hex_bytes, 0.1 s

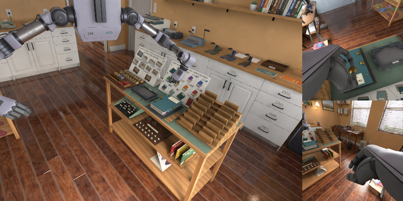R -546 560 651, 33 85 41, 90 -15 -42, 14, tips 15 32 125, 22 62 125, 5 61 126, -11 40 66, -27 37 60. L 231 649 1235, -4 90 43, 65 -30 69, 8, tips 15 -29 108, 22 -60 110, 5 -45 62, -12 -43 55, -28 -40 51. Base. Camera 867, 5 56 82, 100 -8 0

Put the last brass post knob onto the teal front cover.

800800800800800800DAD8008008008008008008008008008008008008008008008097E689978B8F260DFFF800800800800800800800800800800800800800800800800800800
